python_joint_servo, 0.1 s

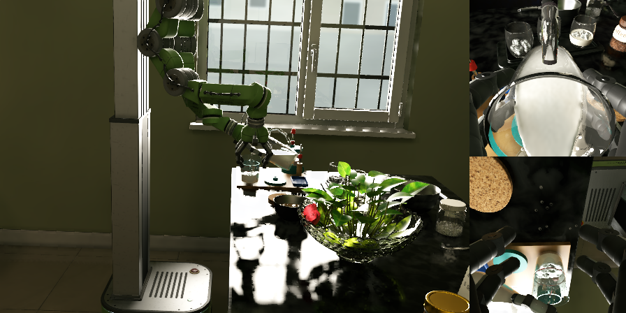R joints 29 -33 61 65 150 124 -71, 368 -289 896, 0 27 -96, -100 0 0, 63, tips 18 -39 146, 18 39 147, -18 39 146, -18 -39 147. L joints -64 -18 26 70 96 55 -20, 434 -140 915, 88 -26 -39, -28 -96 0, 65, tips 20 42 146, 18 -39 146, -18 -40 146, -18 43 146. Torso joints 847. Base. Camera 283 -2035 1354, 1 97 -24, 100 0 4
right.servo_j([0.505, -0.570, 1.062, 1.126, 2.626, 2.168, -1.237])
right.gripper.move(0.063)
right.move_thumb(0.018, -0.039, 0.146)
right.move_index(0.018, 0.039, 0.147)
right.move_middle(-0.018, 0.039, 0.146)
right.move_ring(-0.018, -0.039, 0.147)
left.servo_j([-1.122, -0.306, 0.456, 1.215, 1.679, 0.954, -0.348])
left.gripper.move(0.065)
left.move_thumb(0.020, 0.042, 0.146)
left.move_index(0.018, -0.039, 0.146)
left.move_middle(-0.018, -0.040, 0.146)
left.move_ring(-0.018, 0.043, 0.146)
torso.move(0.847)
base.move(0.000, 0.000, 0.000)

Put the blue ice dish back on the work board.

right.servo_j([0.505, -0.572, 1.062, 1.127, 2.626, 2.168, -1.237])
right.move_thumb(0.018, -0.040, 0.146)
right.move_index(0.018, 0.040, 0.147)
left.servo_j([-1.133, -0.303, 0.438, 1.217, 1.623, 0.957, -0.297])
left.gripper.move(0.050)
left.move_thumb(0.019, 0.010, 0.138)
left.move_index(0.018, 0.008, 0.129)
left.move_middle(-0.018, 0.007, 0.129)
left.move_ring(-0.018, -0.006, 0.130)
